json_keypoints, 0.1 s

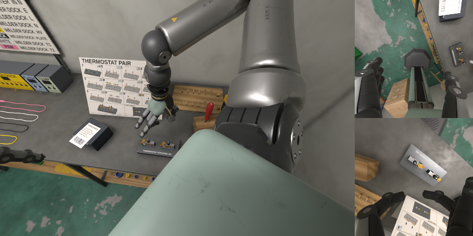R 363 -301 163, 1 1 -100, 34 94 1, 34, tips 0 -27 129, 23 103 129, 0 25 131, -23 103 129. L 398 102 361, 0 0 -100, 0 -100 0, 126, tips 0 76 145, 23 -74 147, 0 -74 147, -23 -74 147. Base. Head -52 52. Camera 100 -60 639, 38 -48 -79, -79 -62 0
{"right": {"points": [361.2, -301.7, 283.0, 353.4, -326.3, 162.8, 371.7, -275.8, 163.2], "thumb": [0.0, -26.8, 129.0], "index": [23.0, 102.6, 129.2], "middle": [0.0, 24.6, 131.0], "ring": [-23.0, 102.6, 129.0]}, "left": {"points": [398.1, 102.1, 480.6, 397.8, 29.1, 360.6, 397.7, 175.2, 360.7], "thumb": [0.0, 75.7, 144.9], "index": [23.0, -74.0, 146.6], "middle": [0.0, -74.0, 146.6], "ring": [-23.0, -74.0, 146.6]}, "base": [0.0, 0.0, 0.000], "head": [-0.907, 0.909]}

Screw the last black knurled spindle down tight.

{"done": true}
